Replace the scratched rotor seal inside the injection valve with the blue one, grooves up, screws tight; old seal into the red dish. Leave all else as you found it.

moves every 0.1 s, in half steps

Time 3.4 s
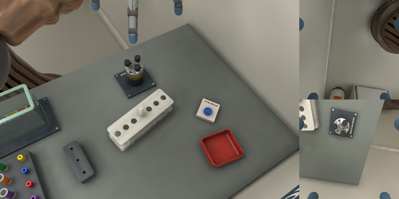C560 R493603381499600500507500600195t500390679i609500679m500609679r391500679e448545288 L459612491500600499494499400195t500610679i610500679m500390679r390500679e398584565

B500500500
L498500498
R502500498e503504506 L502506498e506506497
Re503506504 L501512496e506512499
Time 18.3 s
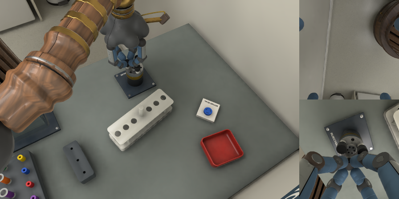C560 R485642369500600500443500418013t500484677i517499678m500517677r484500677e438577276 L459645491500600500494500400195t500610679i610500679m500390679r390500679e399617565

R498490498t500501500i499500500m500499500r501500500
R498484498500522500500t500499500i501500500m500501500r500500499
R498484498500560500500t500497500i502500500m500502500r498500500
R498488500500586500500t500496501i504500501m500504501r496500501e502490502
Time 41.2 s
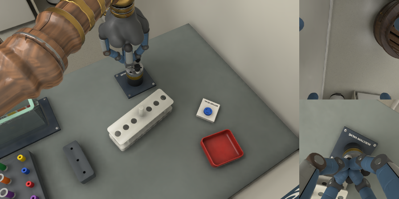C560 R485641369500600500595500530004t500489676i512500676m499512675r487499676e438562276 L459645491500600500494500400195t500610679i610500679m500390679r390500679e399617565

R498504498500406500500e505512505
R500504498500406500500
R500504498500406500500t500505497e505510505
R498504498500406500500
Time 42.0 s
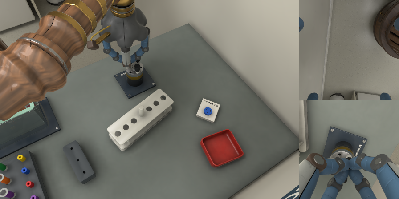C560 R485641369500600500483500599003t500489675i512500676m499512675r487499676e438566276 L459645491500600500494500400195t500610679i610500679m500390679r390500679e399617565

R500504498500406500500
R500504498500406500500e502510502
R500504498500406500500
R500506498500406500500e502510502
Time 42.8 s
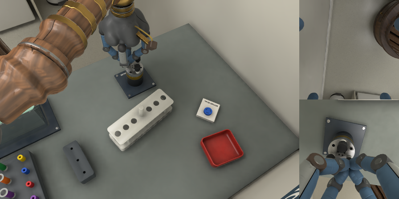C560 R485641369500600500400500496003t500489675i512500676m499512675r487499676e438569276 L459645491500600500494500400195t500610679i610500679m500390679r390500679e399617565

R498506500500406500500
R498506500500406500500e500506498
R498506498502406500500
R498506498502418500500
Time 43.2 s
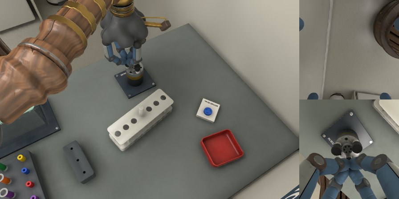C560 R485641369500600500427500431003t500489675i512500676m499512675r487499676e438569276 L459645491500600499494499400195t500610679i610500679m500390679r390500679e399617565

R498506500500454500500e502508502
R498506500500486500500
hold
hold
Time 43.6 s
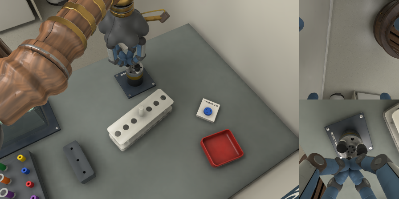C560 R485641369500600500443500418003t500489675i512500676m499512675r487499676e438569276 L459645491500600500494500400195t500610679i610500679m500390679r390500679e399617565

R498496498t500504497i489500493m501491494r511501493
R498488498502506500500t500500499i495500497m501496498r505501497
R498486500502540500500t500493503i504500501m501504502r496501501e500488502
R498484500500576500500t500490504i509499503m501509504r492500503e503482506
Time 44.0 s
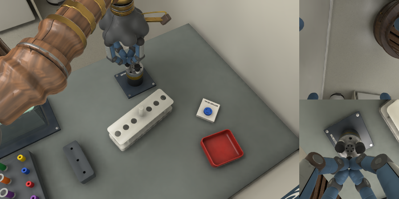C560 R485640369500600500427500431008t500486676i513500676m500513676r486500676e438568275 L459645491500600500494500400195t500610679i610500679m500390679r390500679e399617565

R496490499500590500500i509500502r491500503e503488506
R491496497500592500500i507500502m500506502e500496500
R489500496500592500500r497500501e500500500
R489500498500592500500t500499500e500498500
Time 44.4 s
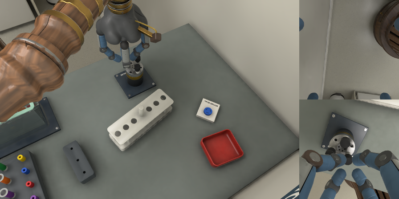C560 R483639369500600500400500495022t500479679i521500679m500521679r479500679e438566275 L459645491500600500494500400195t500610679i610500679m500390679r390500679e399617565

R489500498500592500500e500492502
R491498497500594500500e500492502
R493498497500594500500e500492502
R496500499500594500500
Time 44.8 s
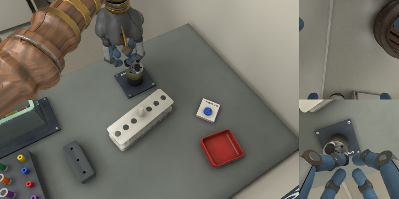C560 R482639369500600499421500562023t500479679i521500679m500521679r479500679e437564275 L459645491500600500494500400195t500610679i610500679m500390679r390500679e399617565

R498500498500594500500e503496504
R500500498500592500500
R498498498500592500500e500488502
R498498498500594500500
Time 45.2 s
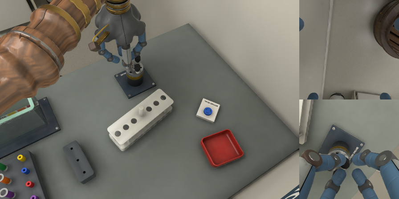C560 R482639369500600499481501598023t500479679i521500679m500521679r479500679e437562275 L459645491500600500494500400195t500610679i610500679m500390679r390500679e399617565

R498498498500594500500e500490502
R498500498500594500500
R498498498500594500500e500492500
R500498498502594500500
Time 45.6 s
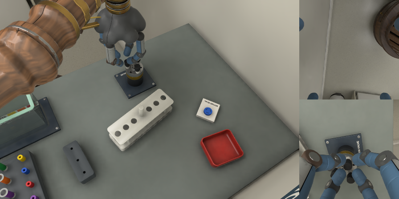C560 R482639369499600500550501586023t500479679i521500679m500521679r479500679e437560276 L459645491500600500494500400195t500610679i610500679m500390679r390500679e399617565

R503498495500596500500e500490502
R509500492500598500500e501486504
R514498489500598500500e498486500
R516500487500600500500e498492498
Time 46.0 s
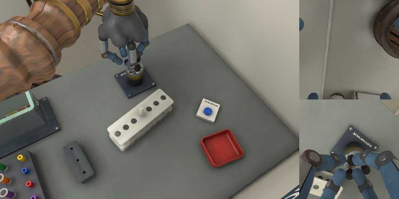C560 R485639367499600500596501529023t500479679i521500679m500521679r479500679e437557276 L459645491500600500494500400195t500610679i610500679m500390679r390500679e399617565

R518500487500602500500e500492502
R520498486500602498500e501488504
R520498486500600498500e501488504
R519498491502598500500e501486506
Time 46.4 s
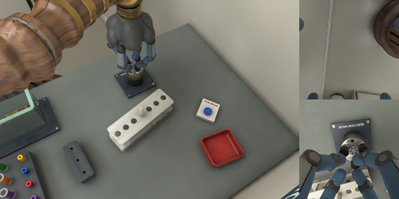C560 R490639365500600500589500454023t500479679i521500679m500521679r479500679e436554276 L459645491500600500494500400195t500610679i610500679m500390679r390500679e399617565

R517498495502598500500e503488508
R511498496500598500500e503488508
R508498499500598498500e506486513
R504500501500596498500e504482511
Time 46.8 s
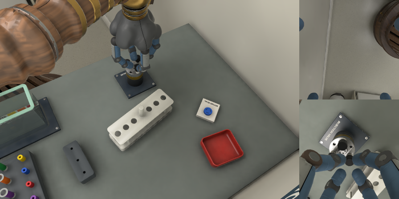C560 R493639364500600500533500406023t500479679i521500679m500521679r479500679e437550278 L459645491500600500494500400195t500610679i610500679m500390679r390500679e399617565

R500502500500594500500
R498504498500584500500
R498512498500550500500
R498516498
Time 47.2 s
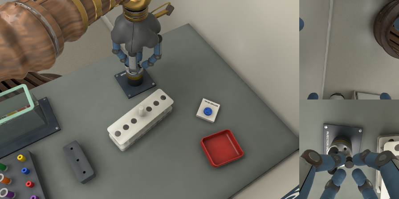C560 R493641365500600500484500401022t500479679i521500679m500521679r479500679e437548279 L459645491500600500494500400195t500610679i610500679m500390679r390500679e399617565

R498510498e502502502
hold
R496502499500500498500
Rt500498501
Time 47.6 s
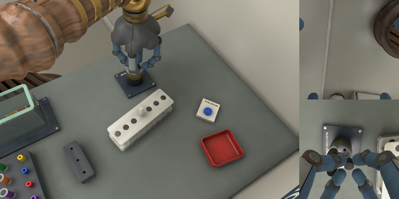C560 R493642364501600500484500401021t500480678i521500679m500521679r479500679e437548279 L459645491500600500494500400195t500610679i610500679m500390679r390500679e399617565

Rt500497502
Rt500501501i497500500m500497500r503500500
R498500498t500503501i495500500m500495500r505500500
Rt500504501i495500500m500495500
Rt500502499i496500498m500496498r504500498
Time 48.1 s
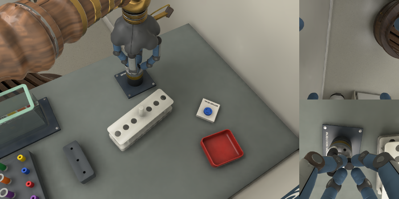C560 R493642364500600500484500401015t500483679i518500679m500518679r482500679e437548279 L459645491500600500494500400195t500610679i610500679m500390679r390500679e399617565

Rt500506497i491500495m500491495r509500495
Rt500510494i485500491m500485491r515500491
R498498498500490500500t500508495i489500494m500488493r511500494
R498498498500456500500t500503498i497500498m500495497r504500498
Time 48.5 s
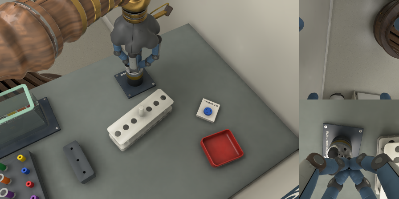C560 R493641364501600500492500400004t500488676i512500676m500512676r488499676e437548279 L459645491500600500494500400195t500610679i610500679m500390679r390500679e399617565

R500504498500422500500i498500499m500497499r502500499e506522499
R500504498500408500500t500501499i496500498m500496498r504501498
R498504498500406500500t500503499i495500498m500495498r505501498e503524495
R498504500500406500500i494500497m500494497r506501497
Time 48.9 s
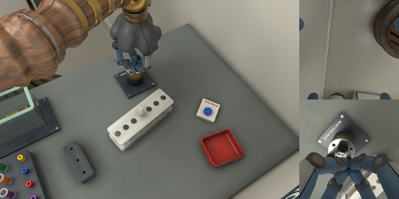C560 R493641364501600500556500417005t500487676i512500676m499512676r488499676e437552278 L459645491500600500494500400195t500610679i610500679m500390679r390500679e399617565

R498504500500404502500t500504498i493500496m500493496r507501496e506522501
R498504498500404502500t500505497i492500495m501492495r508501495
R498504498500406500500i491500495m501491495r509501495e504520499
R498504498500406500500t500506497i490500494m501490494r511501494
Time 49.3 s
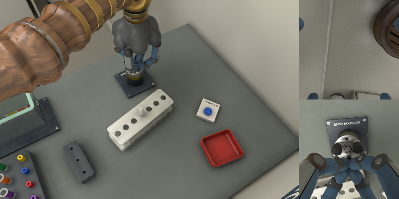C560 R493641364500600500597500475004t500488676i512500676m499512676r488499676e437555277 L459645491500600500494500400195t500610679i610500679m500390679r390500679e399617565

R498504498500404500500t500506496i489500493m501489493r512501493e504516501
R498504498500404500500t500507496m501488493
R498504498500406500500e504518501
R498504498500406500500
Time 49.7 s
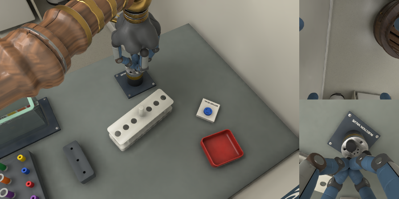C560 R493641364500600500589500545003t500488676i512500676m499511676r488498676e438558277 L459645491500600500494500400195t500610679i610500679m500390679r390500679e399617565

R498504498500404500500e504516501
R498504498500404500500i488500493
R498504498500406500500e505514503
R498504498500406500500
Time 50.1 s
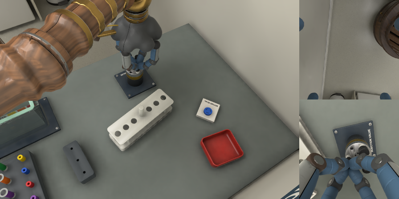C560 R493641365500600500538500593003t500488676i512500676m499511676r488498676e438561276 L459645491500600500494500400195t500610679i610500679m500390679r390500679e399617565

R498504498500404500500e505514503
R498504498500404500500
R498504498500406500500e502514500
R498504498500406500500
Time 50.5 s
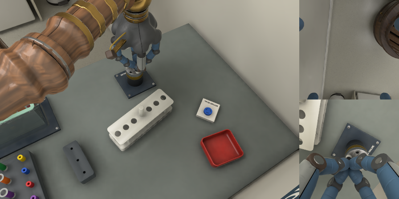C560 R493641365499600500468500595003t500489676i512500676m499511676r488499676e438563276 L459645491500600500494500400195t500610679i610500679m500390679r390500679e399617565

R500504498500404500500e502508502
R500504498500404498500
R500504498500406498500e502508502
R500504498500406500500
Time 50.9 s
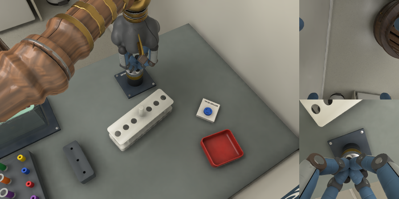C560 R493641364500600499413500550003t500489676i512500676m500512676r488499676e438564276 L459644491500600500494500400195t500610679i610500679m500390679r390500679e399617565

R500504498500404500500e502510502
R500504498500404500500
R500504498500406498500e502512502
R500504498502406498500
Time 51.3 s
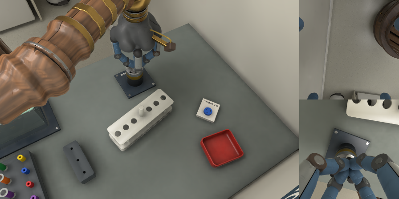C560 R493641364500600499402500481003t500489676i512500676m500512676r488499676e438566276 L459645491500600500494500400195t500610679i610500679m500390679r390500679e399617565

R500504498502404500500e500512498
R500504498500404500500
R500504500500406500500e502508502
R500504500500430500500
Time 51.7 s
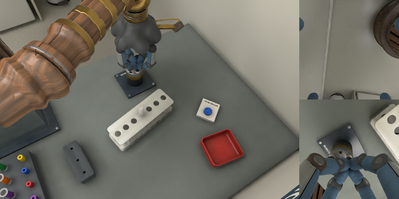C560 R493641364500600500437500422003t500489676i512500676m499512676r488499676e438567276 L459645491500600500494500400195t500610679i610500679m500390679r390500679e399617565

R500504500500468498500
hold
hold
R500496500t500505497i489500493m501489493
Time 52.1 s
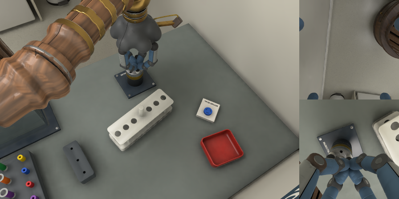C560 R493641364500600499443500418003t500489676i512500676m499512676r488499676e438568276 L459645491500600500494500400195t500610679i610500679m500390679r390500679e399617565

R500488500502506500500t500501498i494500496m501494496r506501496
R498486500502540500500t500494502i503500501m501503501r497501501e500488502
R498484500500578500500t500490503i509500503m500509503r491500503e503484506
R494490499500592500500e503490506
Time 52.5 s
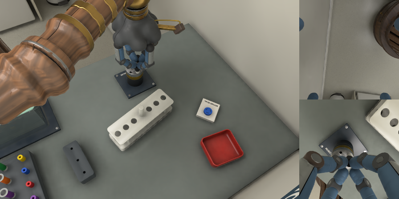C560 R493639365500600500416500446015t500482678i516500677m500516677r483500677e438565276 L459645491500600500494500400195t500610679i610500679m500390679r390500679e399617565

R491496497500592498500m500507502e500492502
R489500496500592500500i503500501e497496496
R489500494500592500500e497498496
R489500496500592500500e498492498
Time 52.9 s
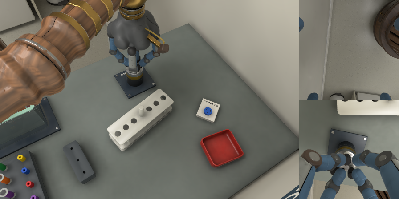C560 R491639364500600499401500513022t500479679i521500679m500521679r479500679e437564275 L459645491500600500494500400195t500610679i610500679m500390679r390500679e399617565

R491498497500592500500e500492502
R496498499500594500500e503490506
R498498498500594500500
R498498498500594500500e503496504
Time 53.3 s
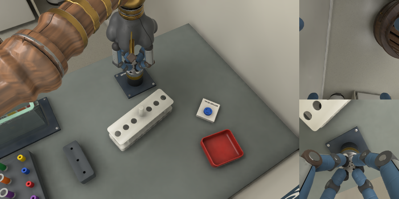C560 R490639364500600499434500575022t500479679i521500679m500521679r479500679e437561275 L459645491500600500494500400195t500610679i610500679m500390679r390500679e399617565

R498500498500596500500e503490506
R498500498500596500500
R498498498500594500500e503492506
R498498498500594500500
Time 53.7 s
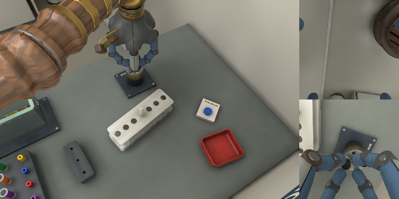C560 R490639364499600499501501600022t500479679i521500679m500521679r479500679e437559275 L459645491500600500494500400195t500610679i610500679m500390679r390500679e399617565

R498498500502596500500e501488504
R498500500502596500500
R498498498500594500500e501488504
R498498500500594500500
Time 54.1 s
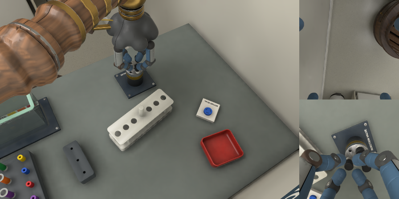C560 R490639364499600500567500574022t500479679i521500679m500521679r479500679e436556276 L459645491500600500494500400195t500610679i610500679m500390679r390500679e399617565

R499498504500592500500e503484508
R497500509500592500500
R497498515500592500500e509486515
R498498521500590500500e511486518
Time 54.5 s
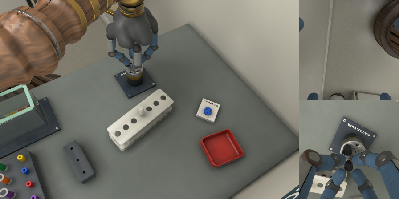C560 R490639367499600500599501513022t500479679i521500679m500521679r479500679e437552278 L459645491500600500494500400195t500610679i610500679m500390679r390500679e399617565

R498498523500590500500e514486522
R498500523502590500500e512486520
R498498521502592498500e512486522
R501498516500594500500e512486520
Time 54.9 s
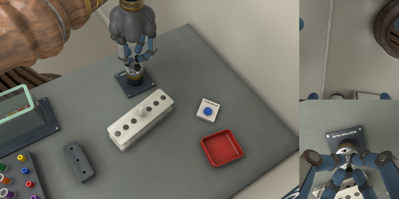C560 R491639372500600500584500446022t500479679i521500679m500521679r479500679e440548282 L459645491500600500494500400195t500610679i610500679m500390679r390500679e399617565

R506498513500594500500e512486522
R509498506500594500500e507484517
R509498503502594498500e502482512
R504500499502596498500e502484510
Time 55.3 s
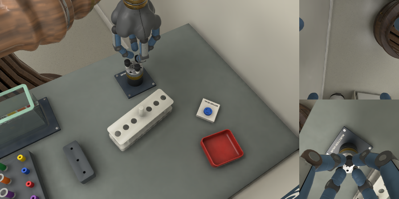C560 R493639374500600500527500404022t500479679i521500679m500521679r479500679e441543286 L459645491500600500494500400195t500610679i610500679m500390679r390500679e399617565

R500502498500596500500
R498506498500580500500e502488510
R498514498500542500500
R498514498
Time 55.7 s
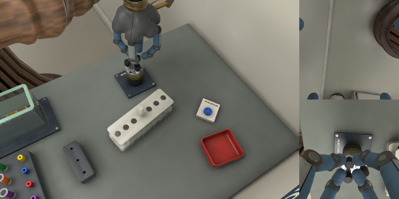C560 R493641374500600500481500402022t500479679i521500679m500521679r479500679e441541288 L459645491500600499494499400195t500610679i610500679m500390679r390500679e399617565

R498508498
hold
hold
Rt500504500i496500500m500497501r504500500
Rr505500500
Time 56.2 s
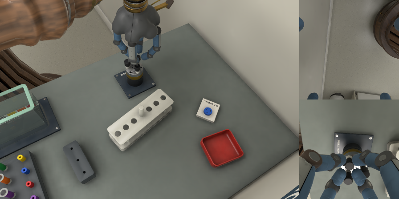C560 R493642374500600500481500402020t500480679i521500679m500520678r479500679e441541288 L459645491500600500494500400195t500610679i610500679m500390679r390500679e399617565

Rt500504500i495500500m500496500
Rt500502499i497500498m500497498r504500498
Rt500505497i492500495m500491495r509500495
Rt500509494i486500491m500485491r515500491
R498500498502486500500t500507496i489500494m500488493r512501493
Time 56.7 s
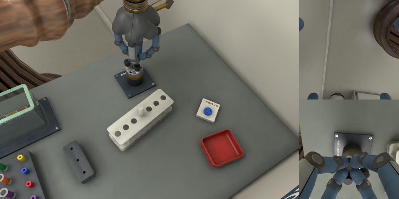C560 R493642374500600500482500402010t500485677i514500676m500515677r485499677e441542288 L459645491500600500494500400195t500610679i610500679m500390679r390500679e399617565

R498500498502450500500t500501499i497500498m500495497r504501497e504514497
R498502498500418500500i498500499
R498502498500406500500t500499500i497500498m501497498r503501498
R498502498500404500500t500501500i496500498m501496498r504501498e505528495
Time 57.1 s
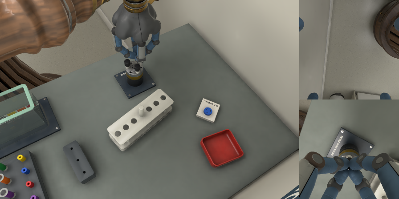C560 R493642374500600500533500406006t500487675i512501675m499512675r487499675e442545286 L459645491500600500494500400195t500610679i610500679m500390679r390500679e399617565

R498502498500404500500t500502499i495499497m501495497r506501497
R498502500500406500500t500503499i494500497m501494497r507501497e506524497
R498502498500406500500t500503498i493500496m501492496r508501496
R498502498500404500500t500504498i492500495m501491495r509501495e504522497
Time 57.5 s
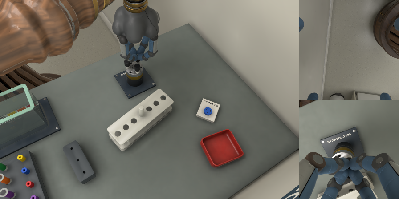C560 R493641374500600500587500450004t500488675i512500675m499512675r488499676e442550285 L459645491500600500494500400195t500610679i610500679m500390679r390500679e399617565

R498502498500404500500i490500494m501490494r510501494
R498502500500406500500t500505498i489500494m501489494r511501494e504520497
R498504498500406502500
R498504498500404502500e506524501
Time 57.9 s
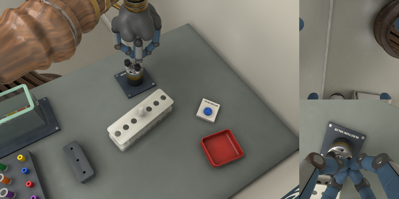C560 R493641374500600500598500520003t500488675i512500675m499512676r488499676e442553284 L459645491500600500494500400195t500610679i610500679m500390679r390500679e399617565

R498504498500404500500t500504497r511501493
R498504498500406500500e504520499
R498504498500406500500e505512503
R498504498500404500500
